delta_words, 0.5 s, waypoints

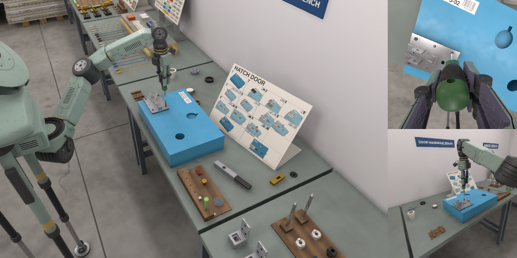R -148 780 1226, 1 100 0, 75 0 -66, 31. Base. Camera 1042, 0 67 74, 100 0 0

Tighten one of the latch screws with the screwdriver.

R down 1 away 2 cw 67 close 30 B500500500
